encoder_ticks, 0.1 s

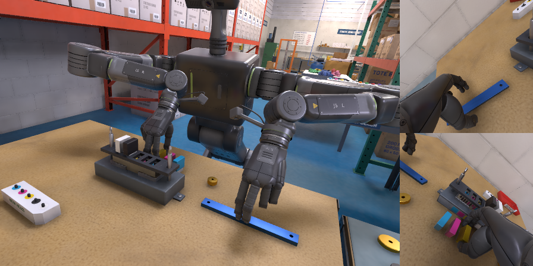R joints 106 21 -98 132 56 -95 113, 388 -13 837, 0 2 -100, 100 0 0, 35, tips 15 21 124, 24 72 126, 6 72 125, -10 43 56, -22 42 51. L joints 109 73 -100 128 58 -65 61, 476 280 845, 2 0 -100, -100 2 -2, 62, tips 15 -8 124, 24 -85 125, 6 -85 125, -10 -40 66, -21 -39 59. Torso joints 173. Base. Camera 884 333 1161, -84 -38 -38, -44 89 9
3259,2281,934,3555,2683,966,3334,35,15,21,124,24,72,126,6,72,125,-10,43,56,-22,42,51,3285,2878,905,3499,2706,1303,2744,62,15,-8,124,24,-85,125,6,-85,125,-10,-40,66,-21,-39,59,173,0,0,2048

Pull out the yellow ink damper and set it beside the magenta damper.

3255,2280,930,3553,2677,967,3335,22,15,22,124,24,71,126,6,72,125,-10,43,56,-21,41,51,3284,2877,905,3498,2706,1303,2744,62,15,-8,124,24,-85,125,6,-85,125,-10,-40,66,-22,-39,59,174,0,0,2048
